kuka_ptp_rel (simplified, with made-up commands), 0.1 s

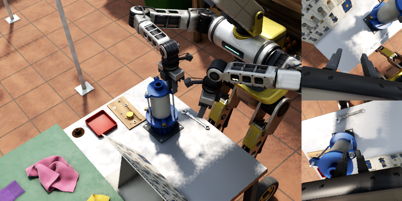R joints 105 35 -89 116 -75 93 -99, 358 -97 276, 0 0 -100, 0 100 0, 22. L joints 138 42 -117 116 -59 68 11, 388 114 337, 15 -21 -97, -80 -59 0, 50. Torso joints 382. Base. Camera 1080 853 1438, -38 -59 -71, -78 62 -10

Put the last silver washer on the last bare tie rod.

R: PTP_REL {A1 0.18, A2 -0.02, A3 0.17, A4 -0.11, A5 0.25, A6 0.20, A7 -0.03}
